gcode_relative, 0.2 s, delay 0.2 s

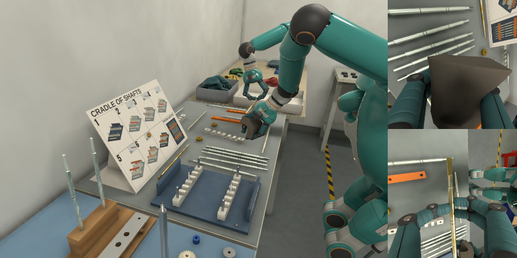R 505 -142 155, -33 4 -94, -94 7 33, 3, tips 0 -11 129, 12 9 130, -12 9 130. L 498 105 97, 52 0 -85, 80 -35 49, 13, tips 0 16 146, 12 -15 147, -12 -14 147. Base. Camera 356 1034 554, 34 -84 -43, -93 -38 1

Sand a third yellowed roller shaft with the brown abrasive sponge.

T1 G91 G1 X12.8 Y-25.5 Z20.7 A-0.4 B-5.5 C-1.4 S0.0
T2 G91 G1 X7.0 Y-27.4 Z-7.5 A3.5 B6.1 C-11.4 S9.9
